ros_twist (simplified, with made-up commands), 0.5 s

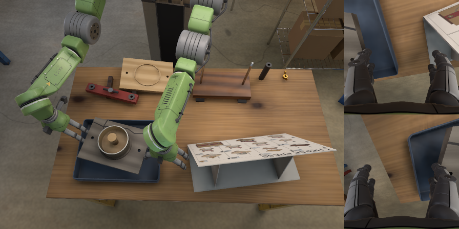R 609 -272 919, -1 -2 -100, 7 100 -2, 126, tips 19 -74 147, 18 74 147, -18 74 147, -18 -74 147. L 635 129 913, -1 3 -100, 6 100 3, 126, tips 18 75 146, 18 -74 147, -18 -74 147, -18 74 147. Base. Camera 853 212 1790, -41 -10 -91, -20 98 -2

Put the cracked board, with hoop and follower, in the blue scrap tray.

right_twist: {linear: {x: -0.001, y: 0.000, z: -0.002}, angular: {x: 0.00, y: 0.00, z: 0.00}}
right_gripper: {position: 0.126}
right_thumb: {thumb_x: 0.000, thumb_y: 0.000, thumb_z: 0.000}
right_index: {index_x: 0.000, index_y: 0.000, index_z: 0.000}
right_middle: {middle_x: 0.000, middle_y: 0.001, middle_z: -0.002}
right_ring: {ring_x: 0.000, ring_y: 0.000, ring_z: 0.000}
left_twist: {linear: {x: -0.001, y: -0.001, z: -0.002}, angular: {x: 0.00, y: 0.00, z: 0.00}}
left_gripper: {position: 0.126}
left_thumb: {thumb_x: 0.000, thumb_y: 0.000, thumb_z: 0.000}
left_index: {index_x: 0.000, index_y: -0.003, index_z: -0.001}
left_middle: {middle_x: 0.000, middle_y: 0.000, middle_z: 0.000}
left_ring: {ring_x: 0.000, ring_y: 0.000, ring_z: 0.000}
cmd_vel: {linear: {x: 0.000, y: 0.000}, angular: {z: 0.000}}
